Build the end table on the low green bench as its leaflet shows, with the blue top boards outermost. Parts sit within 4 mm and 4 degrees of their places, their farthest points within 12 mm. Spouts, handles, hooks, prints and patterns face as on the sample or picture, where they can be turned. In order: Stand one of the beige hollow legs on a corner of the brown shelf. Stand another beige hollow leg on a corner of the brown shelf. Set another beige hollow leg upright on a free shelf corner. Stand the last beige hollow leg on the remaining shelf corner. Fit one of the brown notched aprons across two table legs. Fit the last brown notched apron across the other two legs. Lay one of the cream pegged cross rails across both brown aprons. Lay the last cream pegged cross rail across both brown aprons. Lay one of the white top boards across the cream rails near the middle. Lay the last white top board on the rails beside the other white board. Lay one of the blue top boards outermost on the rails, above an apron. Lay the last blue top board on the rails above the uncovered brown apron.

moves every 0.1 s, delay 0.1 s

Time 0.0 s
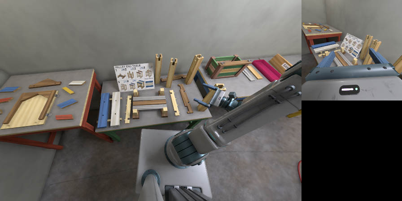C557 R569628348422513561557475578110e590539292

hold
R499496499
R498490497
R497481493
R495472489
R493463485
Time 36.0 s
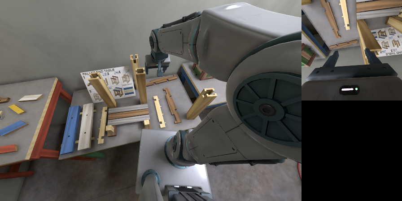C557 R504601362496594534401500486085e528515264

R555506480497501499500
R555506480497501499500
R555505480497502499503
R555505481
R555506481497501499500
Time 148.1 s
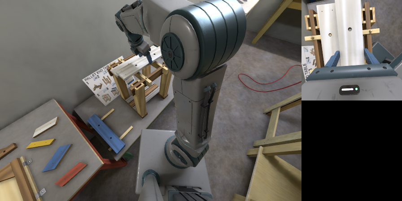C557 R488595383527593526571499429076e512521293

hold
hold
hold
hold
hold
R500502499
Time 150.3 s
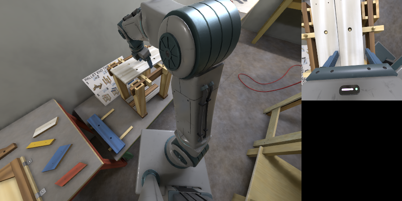C557 R487602383527593525571499429085e511522294

R500492500
R500492500
R501495500
hold
hold
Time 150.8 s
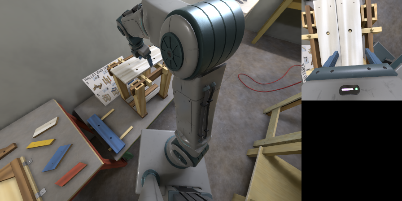C557 R488598383527593525571499429085e512521293

R500500500500500500460
R500500500500500500460
R500500500500500500460
hold
R500501500
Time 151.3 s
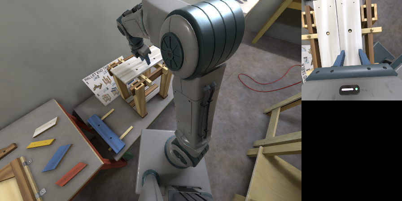C557 R488599383527593525571499429043e512521293

R500506500
R500512500
R500516500
R500515501
R501512500
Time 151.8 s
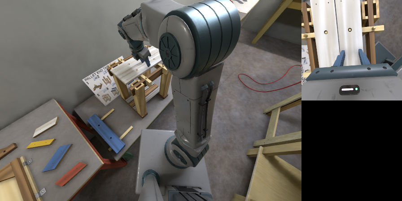C557 R487602383527593526571499429043e511522295

hold
hold
R501504500
R500495499
R497479495499497500500
R491466487499494499500
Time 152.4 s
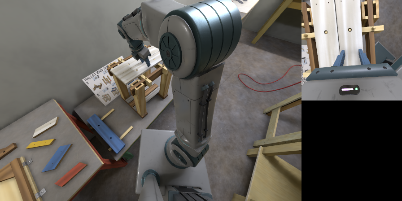C557 R487601382527593525571499429043e512522294

R482469473498491498500
R472482462497488497500
R466492456497486497500
R465498454497485497500
R464503455497485497500
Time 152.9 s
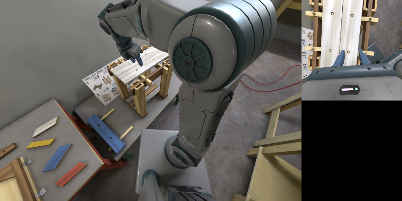C557 R475590367526593527583493445043e515519285

R464508456497485497512
R464512458497484498500
R464517460497484499525
R464521461498483500500
R464525462498483500517
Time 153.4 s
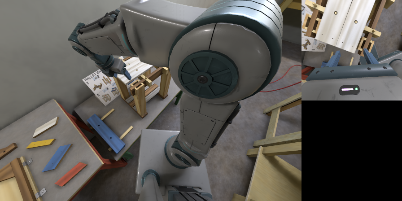C557 R456596345521593529595488470074e514518280

R466528464498483501500
R467532466499483501508
R467536468499482502500e483504497
R468539470499482502500
R470540472499482502500
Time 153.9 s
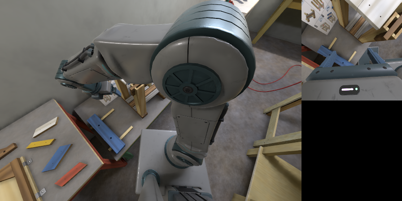C557 R439612327510594533599489502099e508519279

R472542475500482502500
R474545476500482503500
R474547477500482503500
R476548479499483503500
R477549480500483503500
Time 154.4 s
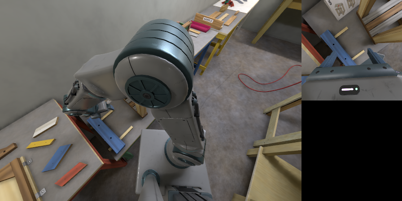C557 R424637313495594533593493536099e493525281

R478550482500482503500
R479550483500482503500
R480551485500482504500
R482552485500482504500e462525488
R484550487500482503500
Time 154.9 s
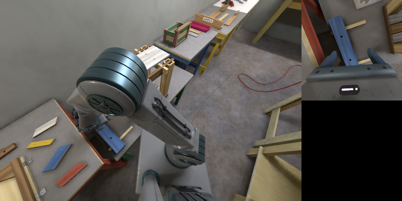C557 R414661306481594529580497561099e479534282

R486546491501484503500
R491535495501487502500
R495522497500491501500
R497509500
hold
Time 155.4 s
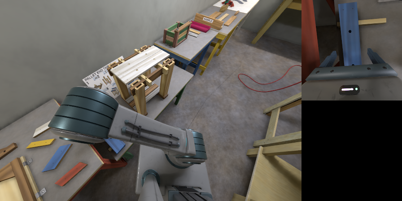C557 R409679302472593524564499577099e463546272

hold
hold
R500507501
R498515501
R496524501501499500500
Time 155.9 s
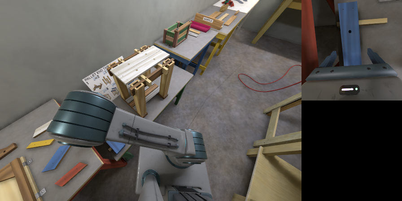C557 R409681302472593523564500577099e461547271

R495528501501499501500
R497525501
R497518502
R499509503
hold
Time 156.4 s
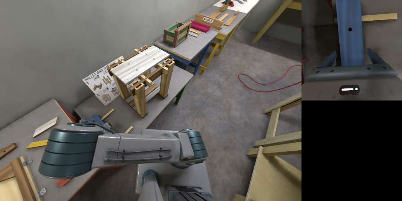C557 R407693303472593524563499577099e452560259

hold
R500500500500500500460
R500500500500500500460
R500500500500500500460
R501500500500500500490
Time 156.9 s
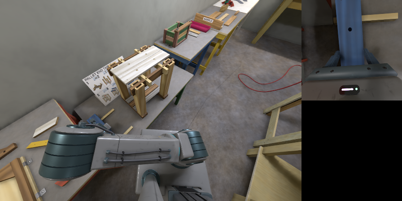C557 R407693303472593524563499577076e452561259

R501499500500500500490
R501494500500500500490
R500487500
R500477501
R500472500
R500474500
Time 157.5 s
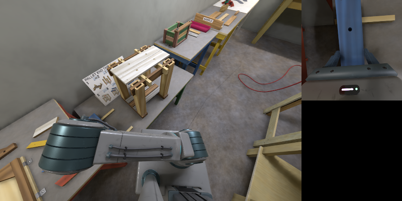C557 R407689303472593524563499577076e455556263

R500481500
R500490500
hold
hold
hold
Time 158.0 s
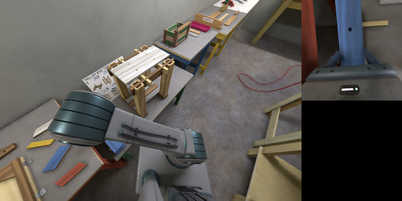C557 R407681303471593524563499578076e461548272

R501491500
R502481500500501500500
R503466502501503500500
R505456503502505500500
R508447504503507500500
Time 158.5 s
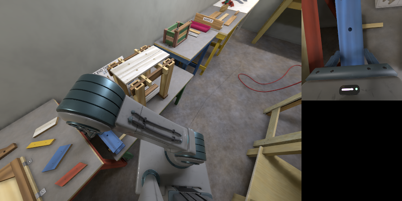C557 R408671304472592526565498576076e466543277

R511444506503508501500
R512443507504509501500e539472496
R513444509505510500500e537476491
R514444509505511500500
R516445512505512500500
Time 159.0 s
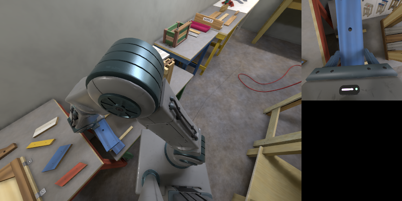C557 R413643307477590537576494564076e486528279

R518446514505513501500
R520447516504514501500
R522448519504515501500
R524450522504516500500
R527454525504517500500
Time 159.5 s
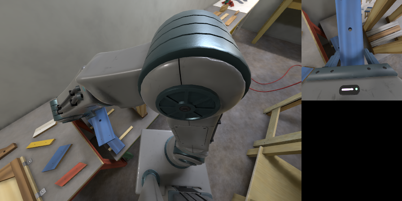C557 R423616315486587548590491543076e504520275

R529457527503517501500
R533461529502518501500
R535466532502519501500
R537473533501520502500
R540478535500520502500
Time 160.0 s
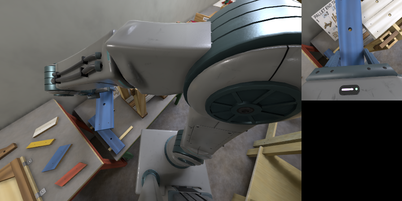C557 R440596330501584554599491512076e516517272

R542483535498519502500
R544487535498519503500
R545492534498518503500
R546495534497518503500
R547498532496518503500
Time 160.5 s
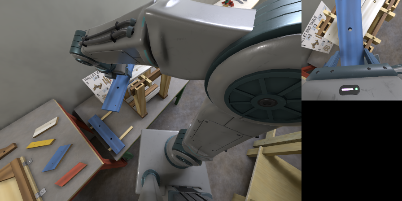C557 R464590349515587546597496476076e524516273

R548500532497518503500
R548502529497518503500
R549503528497517503500
R549504526497518503500
R548504523497518503500
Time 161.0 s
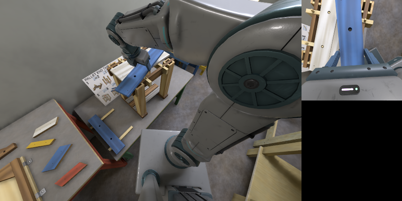C557 R489591364523591534584499446076e526516275

R539506517497517503500
R528509511498515502500
R514513505500510500500
R505514502
R500510500
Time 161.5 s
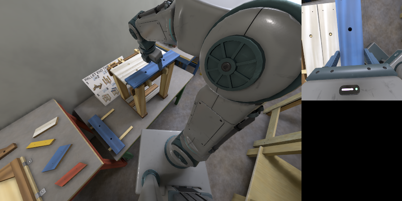C557 R501597369527592527571499430076e524516279

hold
hold
hold
R501502499
R502505499499500500500
R501508499
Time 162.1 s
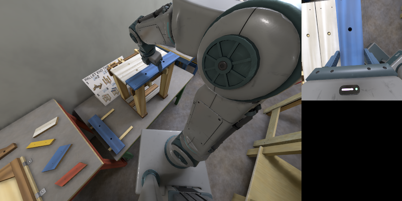C557 R501598369527592527571499430076e524516279

R500508500
R500509500
R500510500
hold
hold
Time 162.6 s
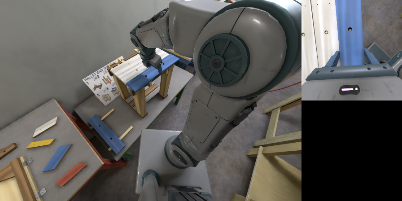C557 R501602369527593527571500430077e523517281

hold
R500501499
R500499500499500499510
R501499499499500499509
R500499499
hold
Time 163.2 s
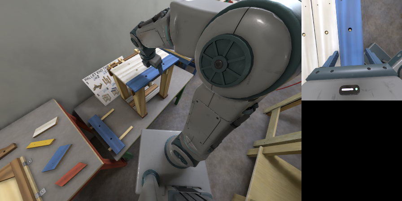C557 R502602369527592527571500430085e524517280

hold
R500497500
R500493500
R500491500
R501492500
